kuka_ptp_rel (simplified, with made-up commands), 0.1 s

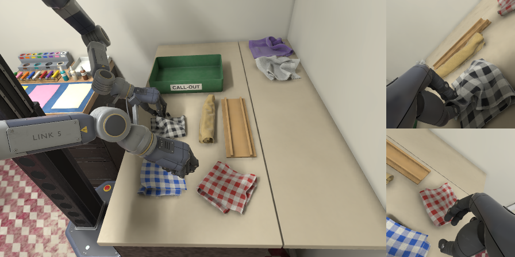R joints 65 75 -114 96 45 -38 53, 512 -251 127, -1 10 -99, 100 6 -1, 32, tips 15 23 125, 24 70 126, 6 70 125, -10 41 66, -22 40 59. L joints 66 25 -134 97 -40 -71 82, 407 71 42, 32 12 -94, -95 0 -32, 0, tips 14 -34 125, 24 -48 125, 6 -50 125, -10 -43 56, -22 -42 51. Torso joints 807. Base. Camera 602 -631 641, -8 71 -70, 100 4 -7

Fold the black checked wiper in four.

R: GRIP(32.1)
L: PTP_REL {A1 0.31, A2 0.25, A3 0.11, A4 0.08, A5 1.17, A6 0.76, A7 0.03}
